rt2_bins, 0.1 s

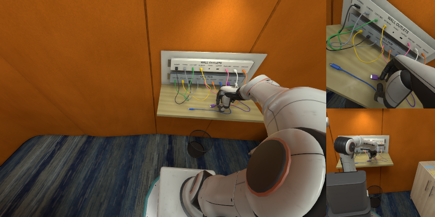R 516 -159 912, 4 4 -100, 100 -7 3, 3, tips 25 49 154, 26 85 156, 9 62 106, -14 57 93, -30 55 85. Base. Camera 19 161 1418, 67 4 -74, 7 -100 0

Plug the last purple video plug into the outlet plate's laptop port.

0 128 128 127 128 128 130 250 128 128 128 128 128 128 128 128 128 128 128 128 128 128 128 128 128 128
